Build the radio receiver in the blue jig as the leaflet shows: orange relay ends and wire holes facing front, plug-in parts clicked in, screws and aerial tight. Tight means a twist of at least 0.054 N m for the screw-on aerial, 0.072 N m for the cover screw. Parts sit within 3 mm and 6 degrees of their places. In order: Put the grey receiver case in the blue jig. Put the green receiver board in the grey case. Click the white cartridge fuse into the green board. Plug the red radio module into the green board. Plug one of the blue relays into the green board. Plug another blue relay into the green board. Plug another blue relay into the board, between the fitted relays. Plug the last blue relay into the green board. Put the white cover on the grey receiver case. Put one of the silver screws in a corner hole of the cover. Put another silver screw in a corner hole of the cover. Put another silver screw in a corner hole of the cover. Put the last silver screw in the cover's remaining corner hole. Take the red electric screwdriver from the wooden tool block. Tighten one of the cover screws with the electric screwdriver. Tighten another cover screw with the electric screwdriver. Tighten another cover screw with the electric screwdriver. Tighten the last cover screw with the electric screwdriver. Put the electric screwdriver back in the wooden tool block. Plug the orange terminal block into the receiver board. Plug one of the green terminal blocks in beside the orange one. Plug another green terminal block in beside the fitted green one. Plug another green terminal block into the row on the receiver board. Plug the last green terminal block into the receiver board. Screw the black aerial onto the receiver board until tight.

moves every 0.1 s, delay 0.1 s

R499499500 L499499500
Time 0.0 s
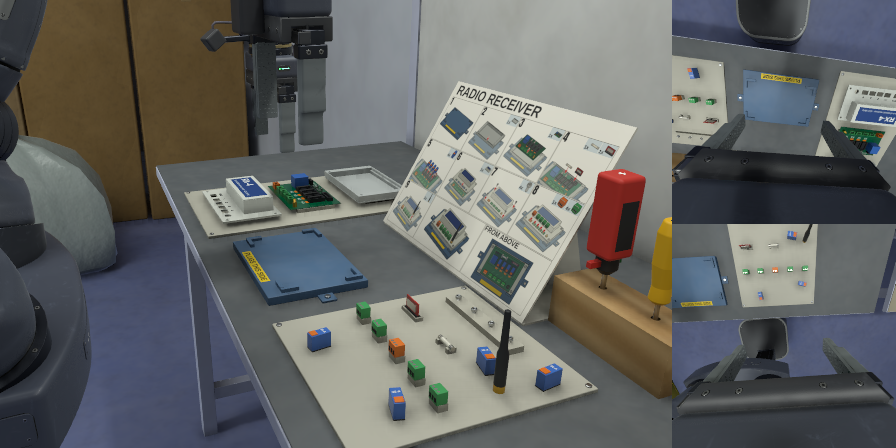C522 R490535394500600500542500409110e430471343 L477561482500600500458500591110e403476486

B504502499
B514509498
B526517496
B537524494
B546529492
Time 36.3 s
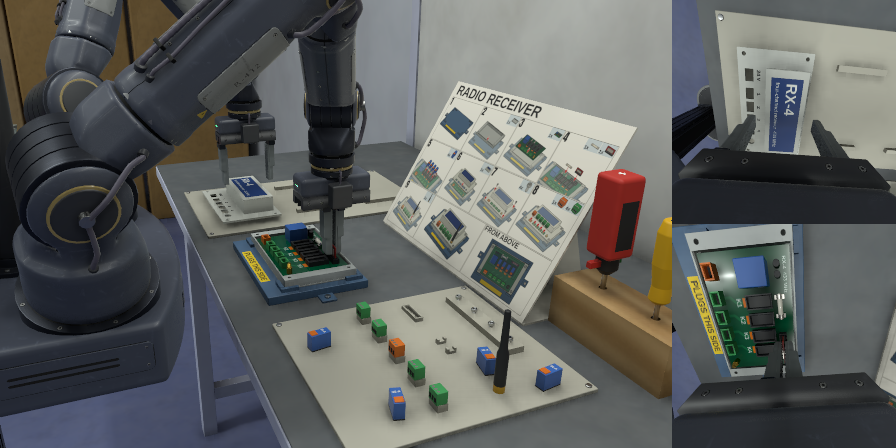C522 R499604476500600500592500539004e497497415 L455599551500600500592500539080e407480537

hold
hold
R500505498
R500500498500500500510
hold
R499499499
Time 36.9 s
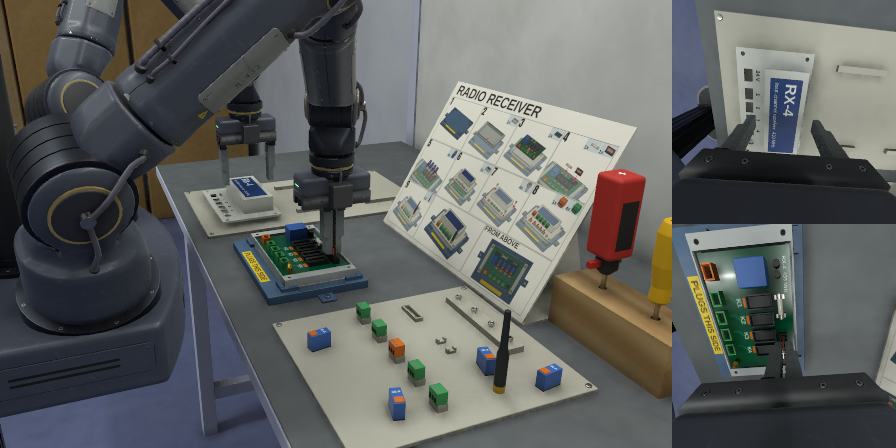C522 R499604476500600500592500539004e497497414 L456599551500600500592500539080e407480538

R499499499
R499496499
R500486499
R502475496500501500514
R513478479500502500500e496490473
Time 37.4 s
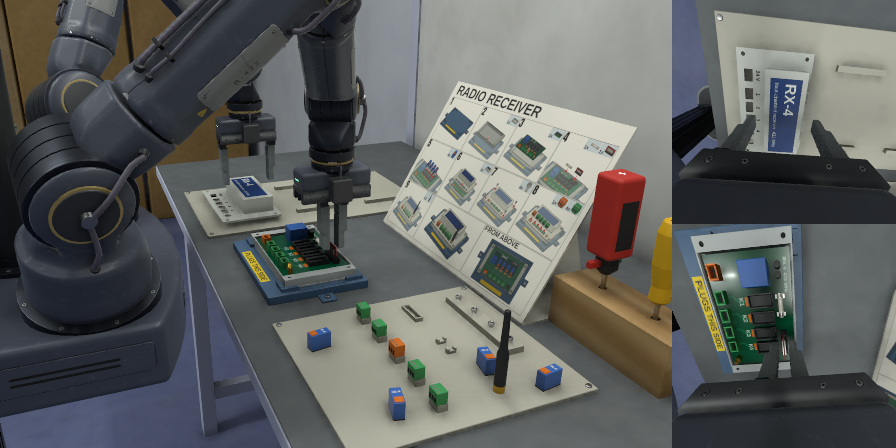C522 R499600476500600500592500539021e496495414 L455599551500600500592500539080e407480537

R526487460500504500500e498493461
R533494450500505500500
R534496449500504500500
R533497450500504500500
R534497450500504500500
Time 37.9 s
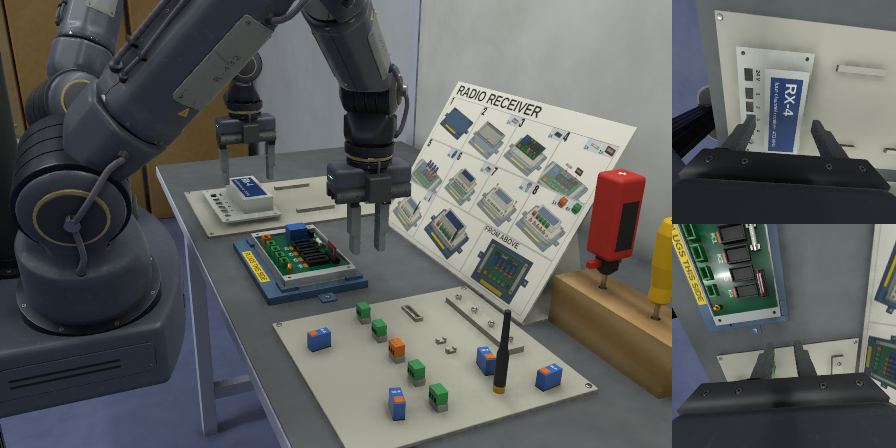C522 R516595452500600500595500532028e493491392 L455599551500600500592500539080e407480537

R534497449500505500500
R533497449500505500500
R534497448499505499500
R534497449499504499500
R534498450500504500500
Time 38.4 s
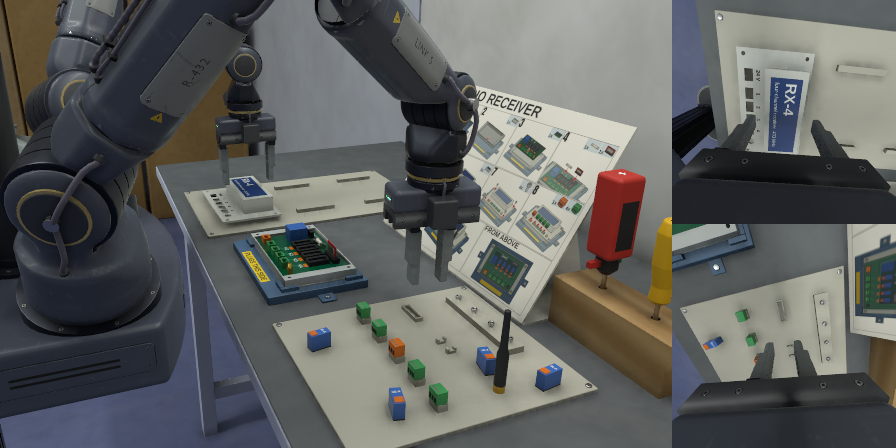C522 R533593428500600500597500524028e490491380 L455599551500600500592500539080e407480537

R533500451500505500500e502510479
R527504459500504500500
R518509471500502500500
R509518486
R503523496499501499500
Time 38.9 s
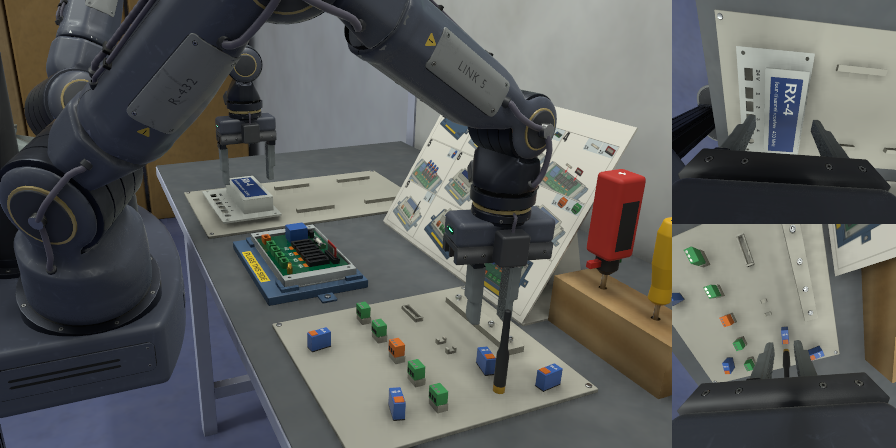C522 R547596407499600501598501518028e491495371 L456599551500600500592500539080e407480537

R500517500
R499506501
hold
hold
hold
hold
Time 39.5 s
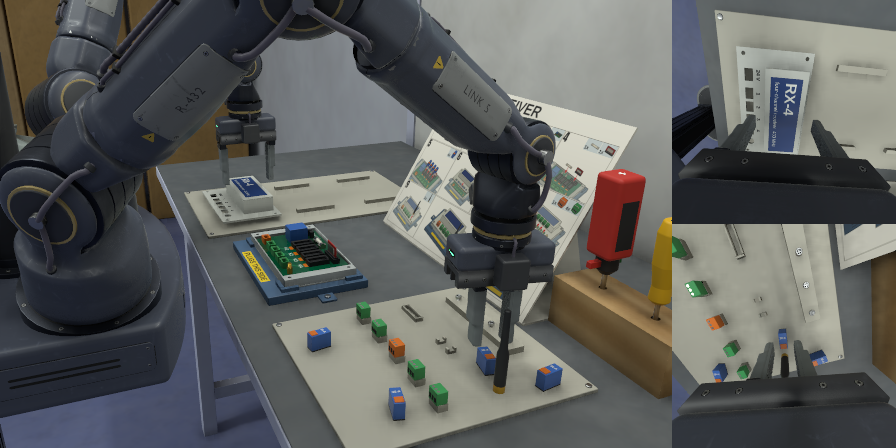C522 R547602407500600500598500518028e494498371 L456599551500600500592500539080e407480537

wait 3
R498507501
R498514501
R498517501
R498513500
R498507500
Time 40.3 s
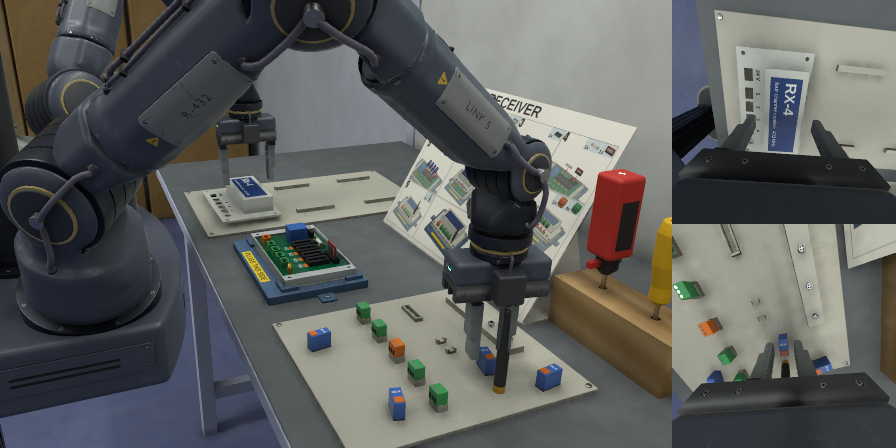C522 R547608408500600500598500518028e496500372 L456599551500600500592500539080e407480537

R499502499
hold
R499499500500500500472
R499499500
hold
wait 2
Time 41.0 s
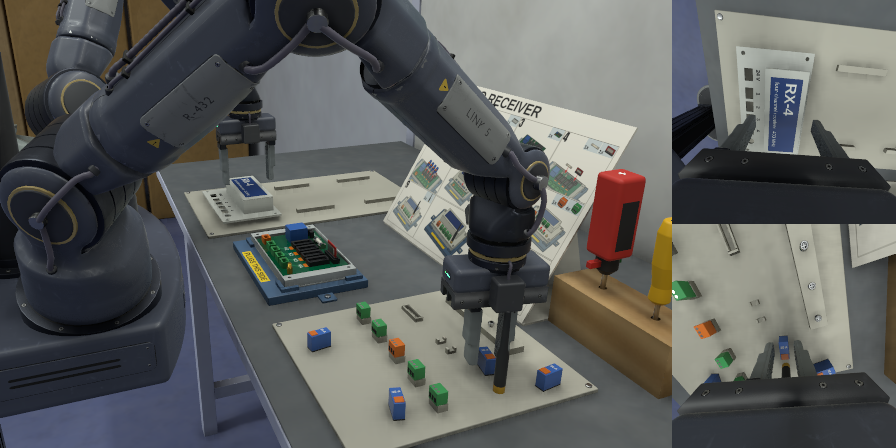C522 R547609408500600500598500518025e497501372 L455599551500600500592500539080e407480537

hold
R499497500
R499481500
R499467500
R499473500
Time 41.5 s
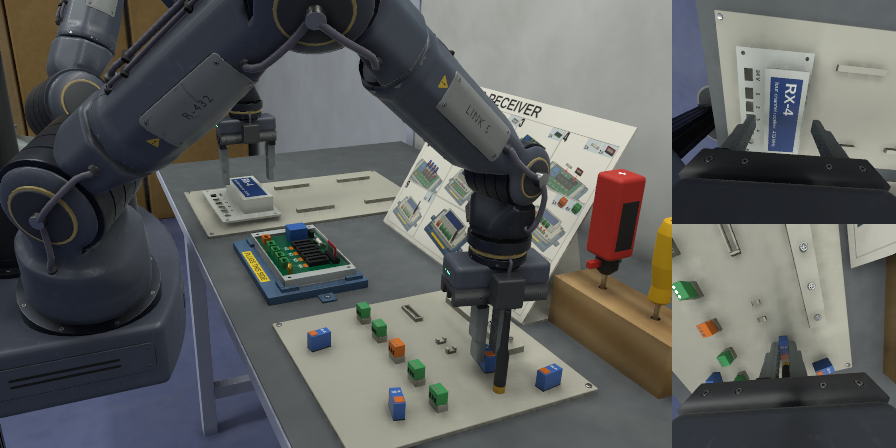C522 R547606408500600500598500518012e496500372 L456599551500600500592500539080e407480537

R499490500
hold
hold
hold
R493489508500506500500
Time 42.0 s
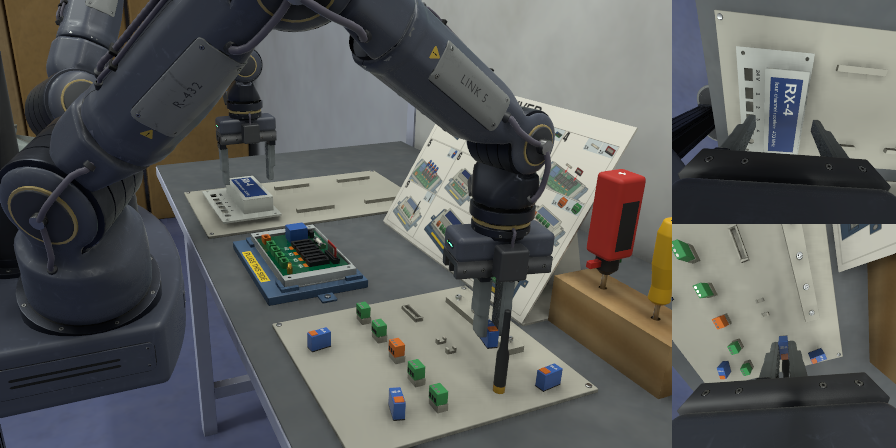C522 R547599408500600500598500518012e493497371 L456599551500600500592500539080e407480537

R485480519500513500500
R474481534500519500500
R465488545500524500500
R461493551500525500500
R460496551500525500500e498491524
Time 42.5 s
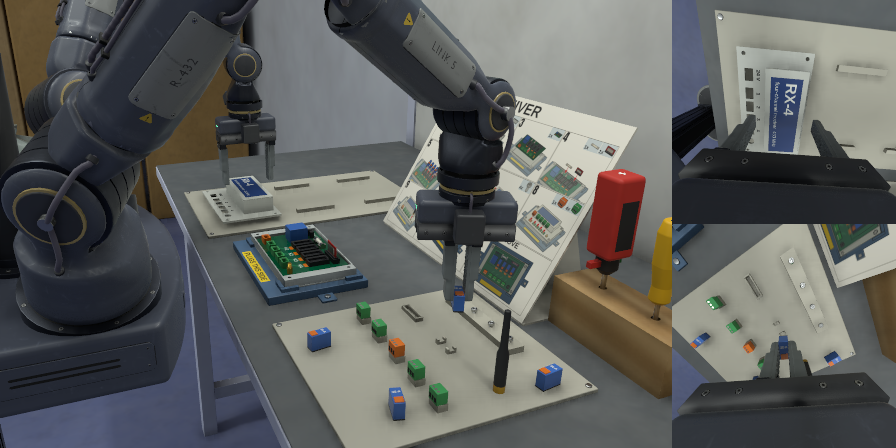C522 R537593421500600500600500491012e489490378 L455599551500600500592500539080e407480537

R460498551501526500500
R460498552501527500500
R460498551500526501500
R460498551500525501500
R460498552500526500500
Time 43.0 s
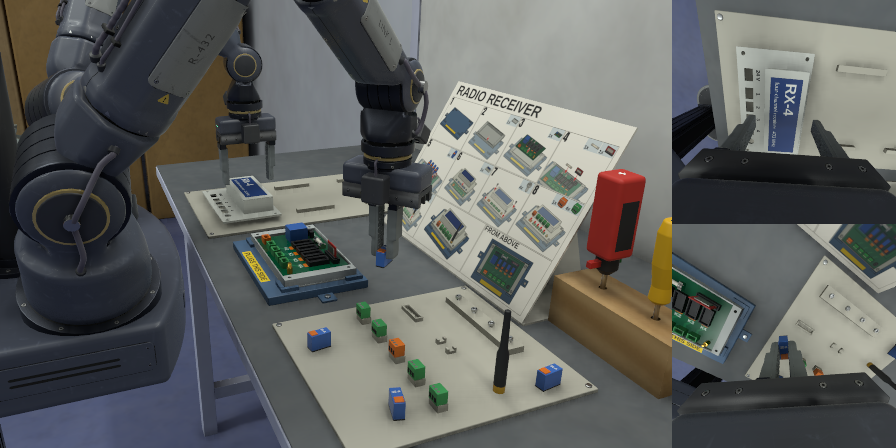C522 R514592451500600499582500443012e487485397 L455599551500600500592500539080e407480537

R460498551501526500500
R460498551501526500500
R462500549500526500500
R469504540500521500500
R477510529501516500500
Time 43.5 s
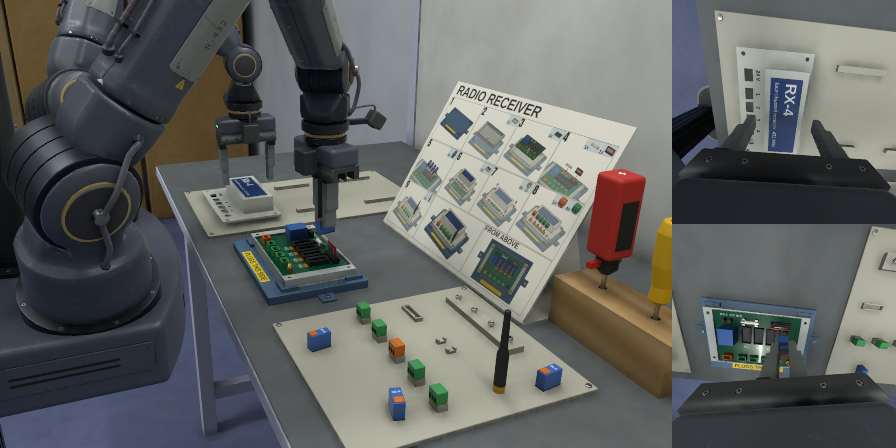C522 R493591478500600499548499412012e482484419 L455599551500600500592500539080e407480537

R488518514501509500500
R496523504
R499516499
R500506498
hold
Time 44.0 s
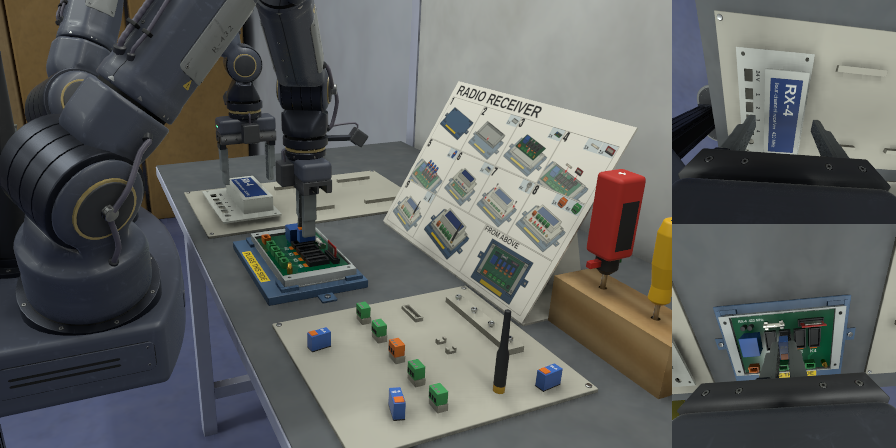C522 R489600483500600500538500408012e483487427 L455599551500600500592500539080e407480537

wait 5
R500499498
hold
hold
hold
R499502499
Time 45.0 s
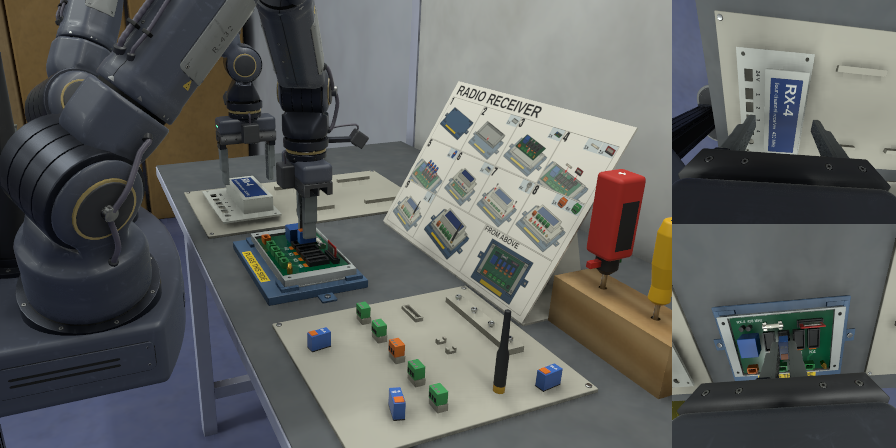C522 R489600483500600500539500408012e483487427 L455599551500600500592500539080e407480537

R499505499e505504501
R500508499
R500511499
R500512499
R499513498
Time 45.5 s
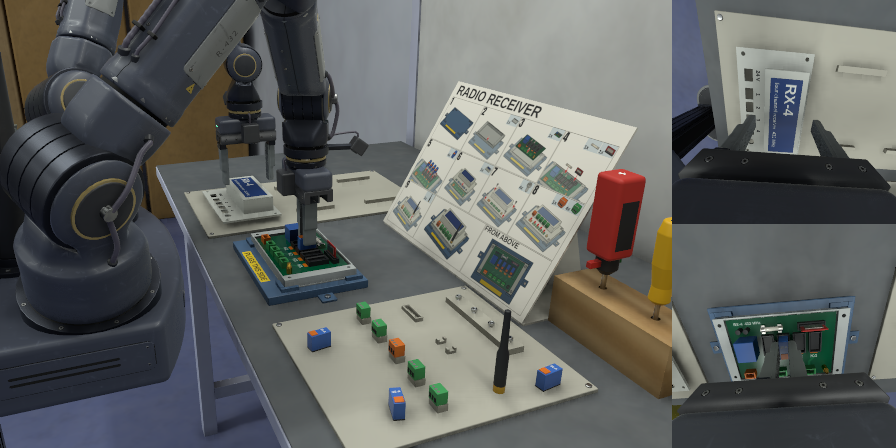C522 R489603483500600500539500408012e484489428 L455599551500600500592500539080e407480537

R499514498
hold
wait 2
R500506498
R500500498500500500510
R500499498500500500507
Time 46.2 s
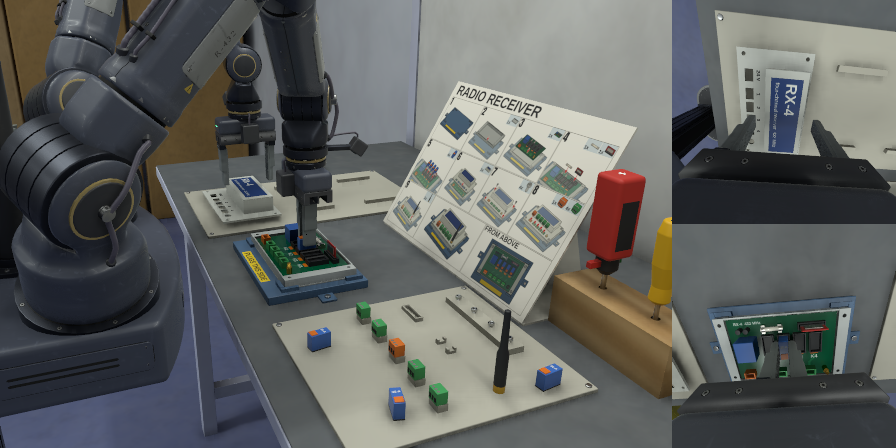C522 R489603483500600500539500408012e484489428 L455599551500600500592500539080e407480538

hold
hold
R499497499
R499486499
R502475496500500500509
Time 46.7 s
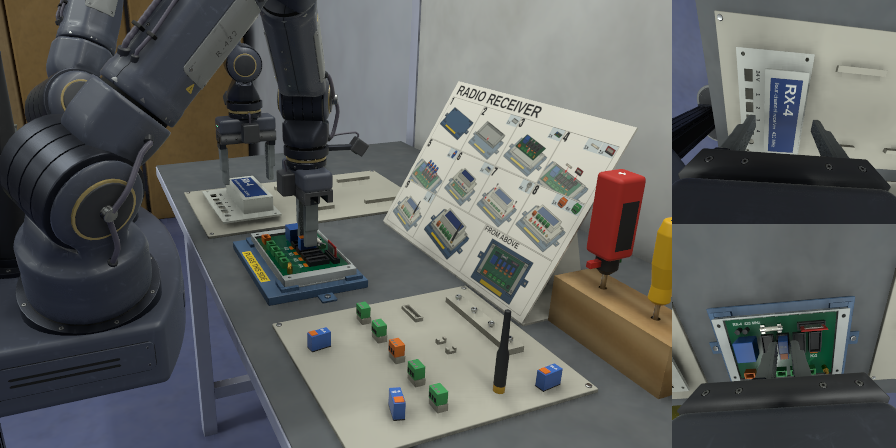C522 R489602483500600500539500408019e484488427 L455599551500600500592500539080e407480537

R516479480500499500500
R532491463500498500500
R540497453500497500500
R540498452500497500500
R540498452500497500500
